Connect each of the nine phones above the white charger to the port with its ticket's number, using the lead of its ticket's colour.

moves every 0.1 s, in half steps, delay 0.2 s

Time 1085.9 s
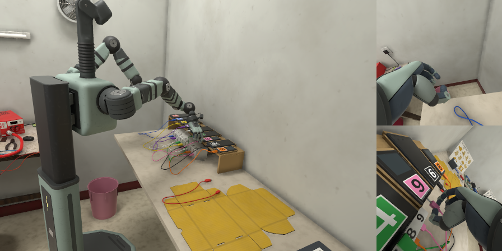C520 R526639562504600493542492409002t517528591i519547592m506538553r492536547e473561546 L430614644533587537574500433011t515477590i515444592m505463562r491466555e401519589

R499500497
R501500498
R501498498
hold
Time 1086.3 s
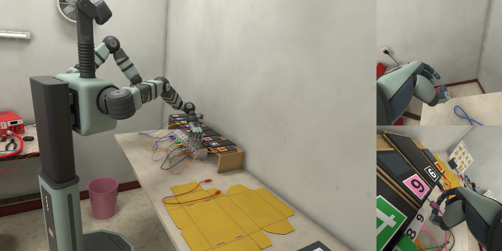C520 R526639562504600493542492409002t517528591i519547592m506538553r492536547e473561546 L430614644533587537574500433011t515477590i515444592m505463562r491466555e401519589

R499498497
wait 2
R499498497
R501498498
hold
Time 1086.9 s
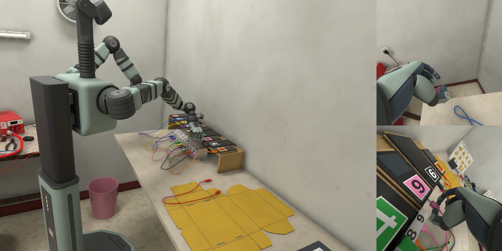C520 R526639562504600493542492409002t517528591i519547592m506538553r492536547e473561546 L430614644533587537574500433011t515477590i515444592m505463562r491466555e401519589

R501498498
hold
hold
R499498497
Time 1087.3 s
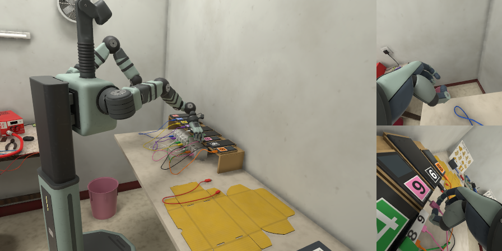C520 R526639563504600493542492409002t517528591i519548592m506538553r492536547e473562547 L430614644533587537574500433011t515477590i515444592m505463562r491466555e401519589

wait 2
R501498498t503516491i500486490
Rt503520488i501482487
R503498499t504520487
R504500498500502500500t503521487i503482488
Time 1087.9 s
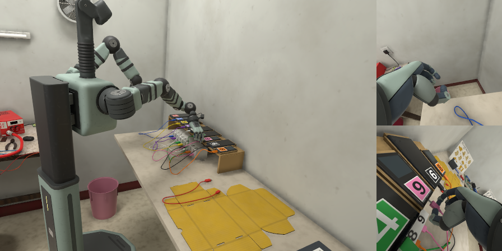C520 R527639563504600493542492409002t517528591i518548592m506538553r492536547e472562547 L430614644533587537574500433011t515477590i515444592m505463562r491466555e401519589

R505498496t503522486i504483488
R508498495
R508498498500504500500
hold
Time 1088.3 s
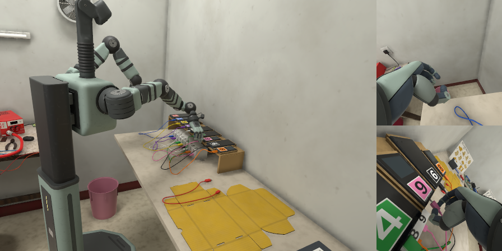C520 R527639564504600493541492409002t517528591i515547592m506538553r492536547e472564547 L429614644533587537574500433011t515477590i515444592m505463562r491466555e401519589

hold
R505498496
hold
hold
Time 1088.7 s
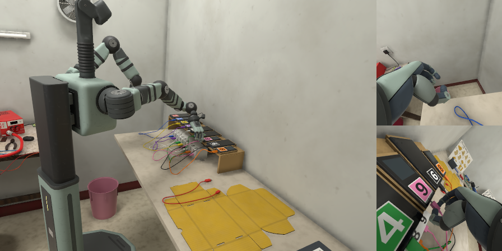C520 R528639564503600493540492409002t517528591i515548592m506538553r492536547e472566547 L429614644533587537574500433011t515477590i515444592m505463562r491466555e401519589

R504498493501498498500
R504498493501494498500
R507498493500494500500
R509498494
hold
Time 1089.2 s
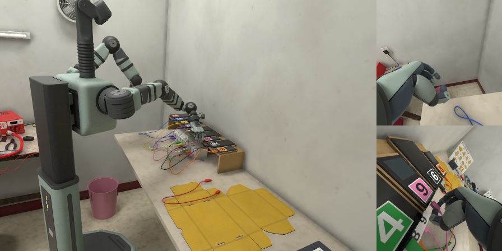C520 R528639564504600493542492410002t517528591i515548592m506538553r492536547e472564547 L429614644533587537574500433011t515477590i515444592m505463562r491466555e401519589

R507498497t503519488i504482487
R503496495
R502496494501498498500
R500498493
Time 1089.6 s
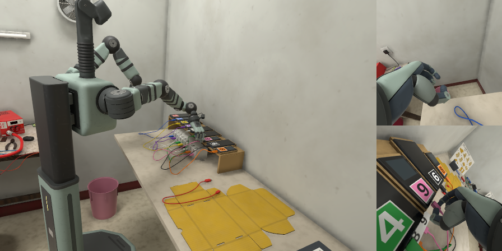C520 R528639564504600493544492410001t516530590i515548592m506538553r492536547e472565547 L429614644533587537574500433011t515477590i515444592m505463562r491466555e401519589

R498498492502498501500t502514492i503486490
Rt501505498i501495497
R500498493500500500500t499500500i500500501
Rt500499500i500501500
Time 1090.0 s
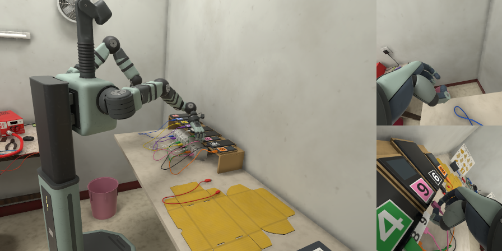C520 R528639564504600494545492411001t516530590i515548592m506538553r492536547e473562546 L430614644533587537574500433011t515477590i515444592m505463562r491466555e401519589

hold
Rt501500499i500501499
Rt501498499i500503499
Rt500495500i499506499m500499503r500499502
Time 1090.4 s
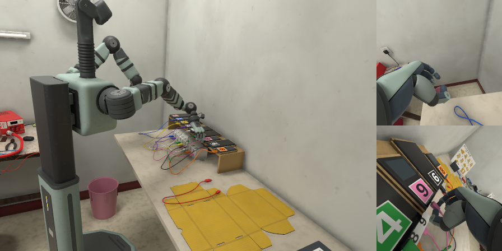C520 R528639563504600494545493411004t516527590i515549593m506538553r492536547e473562546 L430614644533587537574500433011t515477590i515444592m505463562r491466555e401519589

Rt499494500i499505499m500499506r500499504
Rt498497501i499503500m500499506r500498505
Rt499500501m500500505r500499505
Rt499503501i500499500m499500504r500499504
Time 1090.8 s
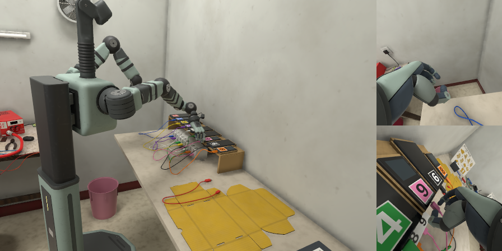C520 R528639563504600494545492411010t516523590i515554592m506537556r492535549e473562546 L430614644533587537574500433011t515477590i515444592m505463562r491466555e401519589

R496500495501500498500t500502500r500500503
R494500494508500488500e515488491
R491500492516500479500m500500501
R488500492518498476500
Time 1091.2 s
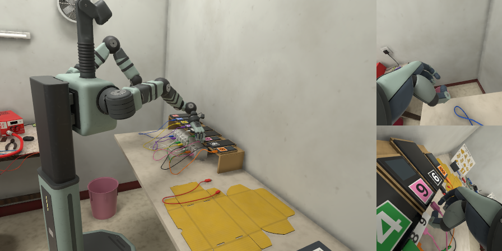C520 R528639563505600494545492411009t515524591i514555592m505536561r492534555e473562546 L430614644533587537574500433011t515477590i515444592m505463562r491466555e401519589

R489502495519498474500
R488502497519498474500
R488502497519498474500
R491502496519498474500
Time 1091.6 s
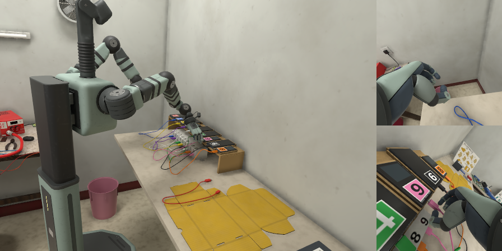C520 R527639563522597507545496411008t515524591i514555592m505536562r492534555e479552541 L430614644533587537574500433011t515477590i515444592m505463562r491466555e401519589

R491502496517500478500
R492500497511500486500
R497500498
hold
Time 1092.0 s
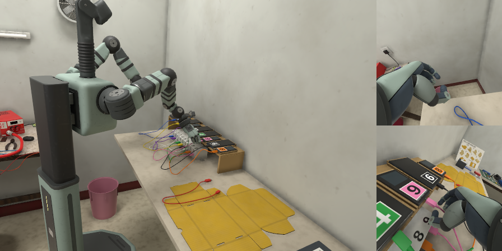C520 R526640563539590520545500411008t515524591i514555592m505536562r492534555e480549539 L430614644533587537574500433011t515477590i515444592m505463562r491466555e402519589

hold
hold
hold
hold
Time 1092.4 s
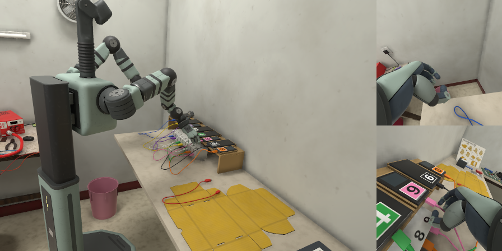C520 R526640563541588522545501411008t515524591i514555592m505536562r492534555e480549539 L430614644533587537574500433011t515477590i515444592m505463562r491466555e402519589

R498498499
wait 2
R499496497t500501500i501498500
R498494496t500504500i501495500
R498494496i501495500
R498494496i500495500
Rt500502500e492500505
hold
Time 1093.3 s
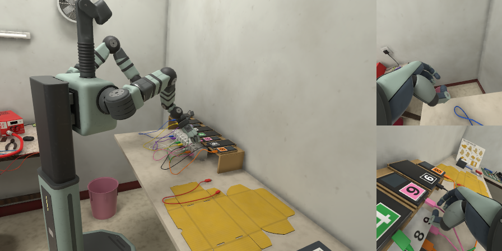C520 R526639563541588522545501411004t515527591i515551592m505536562r492534555e480548539 L430614644533587537574500433011t515477590i515444592m505463562r491466555e402519589

R498498499t500503500
R500498500t500500499i501497499e490502508
R504498500500504500500t501506497i502492496m500500498r500500498
R507496504500508500500t500501500i500499500m500501500r500500501
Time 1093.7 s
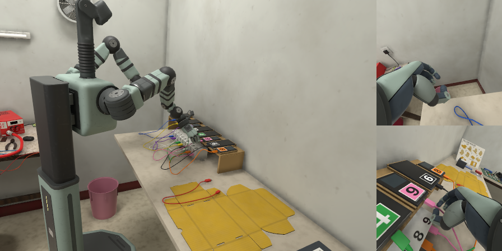C520 R525639563541589522545501411000t515529591i515548592m505536562r492534555e480547539 L430614644533587537574500433011t515477590i515444592m505463562r491466555e401519589

R507498504500510500500t500504499i500497499m500500499r500500499
R509498504501510498500t499501501i499503501m500500501r500500501
R512500503501510498500
R516500505500510500500t500500501i499503501
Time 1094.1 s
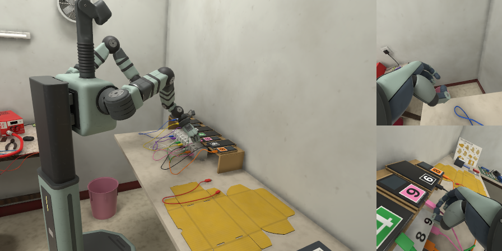C520 R526638563542589519541501409000t515532590i516546591m505537562r492534555e478549541 L429614644533587537574500433011t515477590i515444592m505463562r491466555e401519589

R517498506500510500500
R516500505501510498500
R514500504501510498500t502498501
R518500505501508498500
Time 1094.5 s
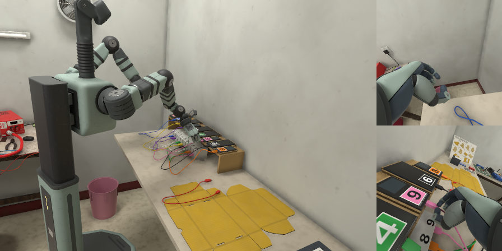C520 R527638564543589516533500406000t513533590i515548591m505537562r492534555e477552542 L429614644533587537574500433011t515477590i515444592m505463562r491466555e401520589

R518500505501504498500
Rt502501500i500498500
Rt503504498i501495498m500500498r500500498
Rt503508496i502491496m500500497
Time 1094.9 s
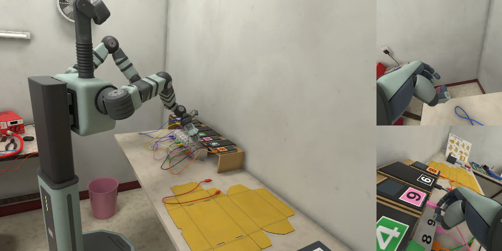C520 R527638564544589513528500404000t513533589i515549591m505537562r492534555e476555543 L429614644534587537574500433011t515477590i515444592m505463562r491466555e402520589

Rt503509496i502490495r500500497
R517498504501500498500t503508496m500500497
Rr500500498
Rt503507496m500500497r500500498
R513498501t503507497i502491496r500500498
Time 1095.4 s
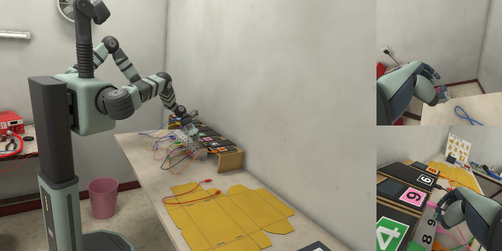C520 R528639564544589513527500404000t513535589i515549591m505537559r492534552e476555543 L429614644534587537574500433011t515477590i515444592m505463562r491466555e402520589

R507498500t503506497m500500497r500500498
R502498497r500500498
R499498494m500500498
R499498494t501502498i500495497m500500501r500500501
Rt500495500i499501499m500500505r500500504
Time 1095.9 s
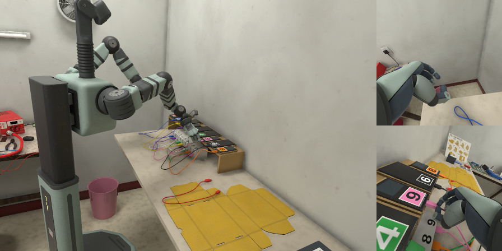C520 R527639564545588513527500404000t514535589i516549591m505537555r492534550e476554543 L429614644533587537574500433011t515477590i515444592m505463562r491466555e402520589

Rt500490502i499505500m500500508r500500506
Rt501490503i499507501m500500506
Rt501491502i499505501m500500502
Rm500500501
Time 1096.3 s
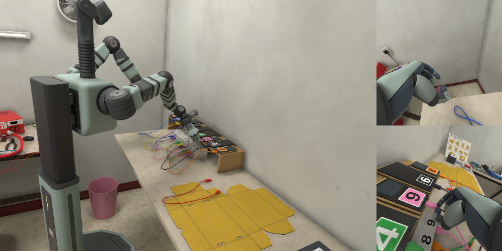C520 R527638564545588513528500404000t514533588i516548590m505537558r492534552e477553543 L430614644533587537574500433011t515477590i515444592m505463562r491466555e401519589

Rt500499500
R495498497t500501500
R488486492
R482472488e487468499
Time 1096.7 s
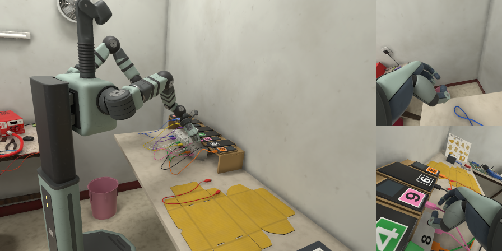C520 R527638564545588513528500404009t515523591i515554592m505536562r492534555e477553543 L430614644533587537574500433011t515477590i515444592m505463562r491466555e401519589

R472454484e481448492
R465438477
R465434463500496504500e489424469
R471440445496494509500e491418459
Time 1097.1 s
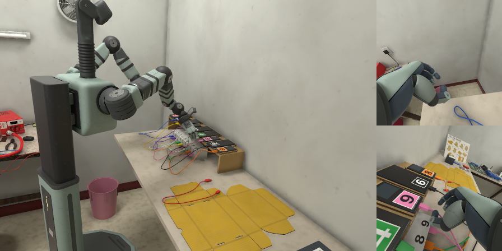C520 R524633562545588513528500404008t515524591i515554592m505536562r492534555e474545542 L430614644533587537574500433011t515477590i515444592m505463562r491466555e401519589

R488468423495492511500
R507502409497492512500t500498500i500502500
R520524406497492512500t499496500i499504500
R528530406495492511500
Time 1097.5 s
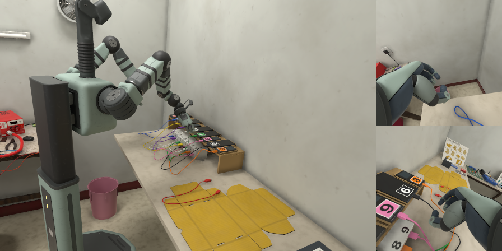C520 R518621550540591514532500405008t515524591i515554592m505536562r492534555e474529532 L429614644533587537574500433011t515477590i515444592m505463562r491466555e401519589

R528532409495490511500
R524534411495490511500t500499500
R524534411495492511500
R524538411495492511500
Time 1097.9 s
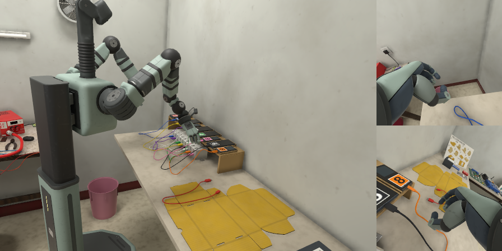C520 R524628530531594513539500408014t514521591i514558592m505536562r492534555e485526521 L430614644533587537574500433011t515477590i515444592m505463562r491466555e402519589

R523548417496490509500
R520560429496492509500
R513570451496494507500
R507574474497496505500
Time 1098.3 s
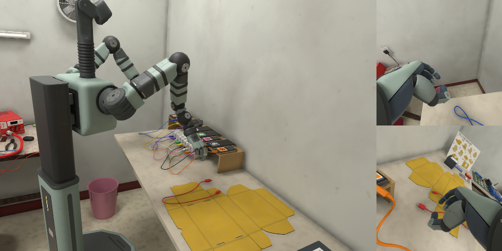C520 R529637511522597512545501411014t514521591i514558592m505536562r492534555e495530511 L430614644533587537574500433011t515477590i515444592m505463562r491466555e401519589

R502568489
R498558496
R497544501
R497528501
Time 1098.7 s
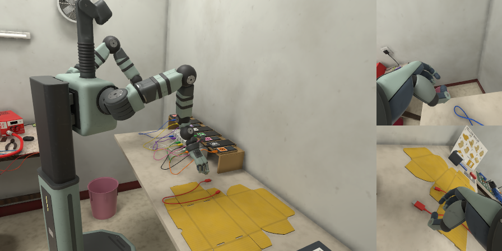C520 R532651504517598510548501412014t514521591i514558592m505536562r492534555e502542511 L430614644533587537574500433011t515477590i515444592m505463562r491466555e402519589

R497514501
hold
hold
hold
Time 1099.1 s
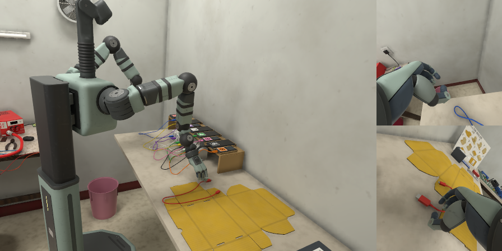C520 R532661504518598510548501412014t514521591i514558592m505536562r492534555e504549514 L430614644533587537574500433011t515477590i515444592m505463562r491466555e401519589

hold
hold
hold
R497496501
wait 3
R507502500500496500500
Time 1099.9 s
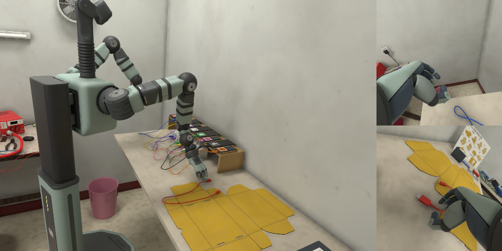C520 R531660504518598510548501412014t514521591i514558592m505536562r492534555e504549514 L430614644533587537574500433011t515477590i515444592m505463562r491466555e401519589

R516506501500492500500
R522510500500490500500
R523514501500490500500
R514514500500492500500
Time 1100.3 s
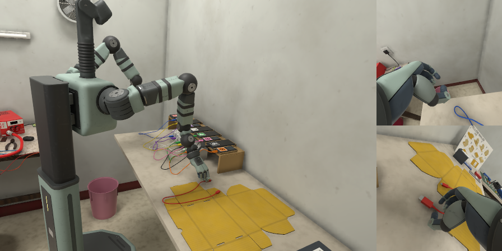C520 R534662504517598511551501414014t514521591i514558592m505536562r492534555e504550514 L430614644533587537574500433011t515477590i515444592m505463562r491466555e401519589

R503514499
R498510499
R497506501
R497504501
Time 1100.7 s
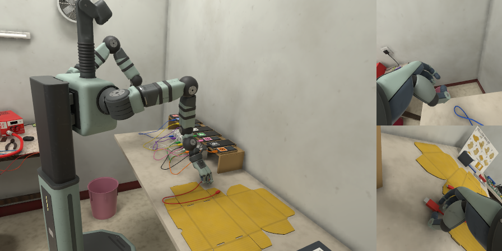C520 R537665504516598511555501416014t514521591i514558592m505536562r492534555e505553513 L430614644533587537574500433011t515477590i515444592m505463562r491466555e401519589

R497504501
hold
hold
Rt500502500i500498500
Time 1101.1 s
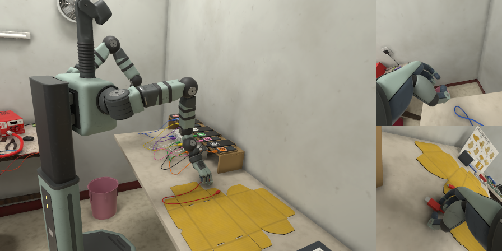C520 R537666505517598512555500416014t514521590i514558591m505536562r492534555e505554514 L430614644533587537574500433011t515477590i515444592m505463562r491466555e401519589

Rt501505500i501495500
hold
R498502499i500496500
Ri500496500
Ri500496501
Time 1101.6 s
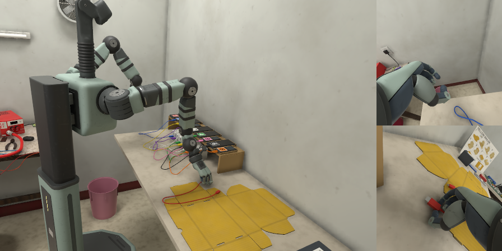C520 R537666505517598512555501416008t515524590i515554591m505536562r492534555e505554514 L430614644533587537574500433011t515477590i515444592m505463562r491466555e402519589

Rt500502501i501496501
Rt500499500i500499500
Rt500502499i501498499m500500499r500500499
Rt500503498i500497498m500500497r500500497
hold
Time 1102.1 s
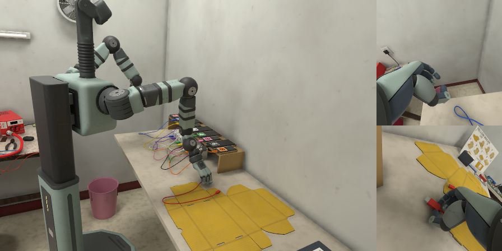C520 R537666505517598512555501416006t515525590i515551592m505536562r492534555e505554514 L430614644533587537574500433011t515477590i515444592m505463562r491466555e402519589

Rt500504499i500496499m500500497
Rm500500497r500500498
hold
hold
Rt500505499i501496499m500500497r500500498
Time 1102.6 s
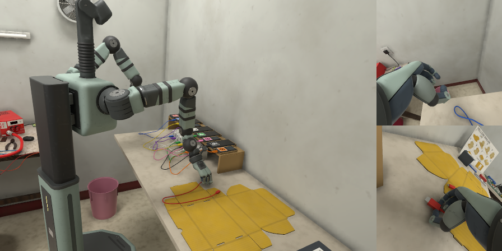C520 R537666505517598512555500416005t515526590i515551591m505537558r492534552e505554514 L430614644533587537574500433011t515477590i515444592m505463562r491466555e402519589

hold
hold
Rm500501498r500501498
R496494500t501507498i501493497 L499500494499492502500
R494480498t501509496i501491495 L501500484494480506500
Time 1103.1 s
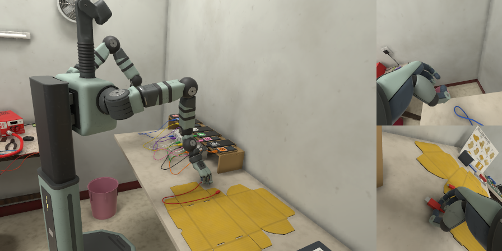C520 R537666505517598512555500416004t515526590i515551591m505537555r492534549e505554514 L430614644533587537574500433011t515477590i515444592m505463562r491466555e402519589

R494458494t501507497i501492496r500501499 L502500478490472508500
R492436490t501505498i501494497m500500499 L502502475488468507500
R487422480t500504499i501495499 L501502477490468505500
R484414466 L501502477490468505500
